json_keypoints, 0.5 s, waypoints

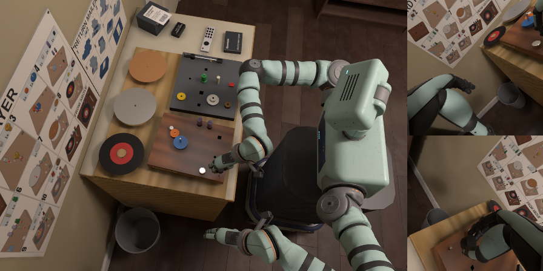R 463 134 133, 0 -1 -100, 96 27 -1, 18, tips 13 25 104, 20 55 105, 5 55 106. L 430 360 192, 0 0 -100, -100 0 0, 81, tips 13 10 103, 18 -89 104, 3 -90 105. Base. Camera 521 422 1095, 2 -39 -92, -99 -16 4
{"right": {"points": [463.1, 134.3, 253.4, 444.4, 128.5, 133.5, 480.7, 138.6, 133.3], "thumb": [12.6, 24.9, 104.4], "index": [19.8, 55.3, 105.3], "middle": [5.2, 55.3, 105.7]}, "left": {"points": [430.0, 359.0, 312.2, 379.7, 359.6, 192.3, 480.3, 359.6, 192.2], "thumb": [12.7, 10.3, 103.3], "index": [17.8, -89.0, 104.3], "middle": [3.4, -89.5, 105.2]}, "base": [0.0, 0.0, 0.000]}

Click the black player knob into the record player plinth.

{"right": {"points": [461.4, 139.6, 211.7, 449.9, 136.4, 91.7, 472.3, 142.6, 91.6], "thumb": [11.8, 32.0, 102.4], "index": [19.2, 52.1, 104.8], "middle": [5.1, 50.8, 104.3]}, "left": {"points": [430.1, 358.8, 311.8, 379.7, 359.2, 191.8, 480.3, 359.3, 191.7]}, "base": [0.1, 0.1, 0.000]}
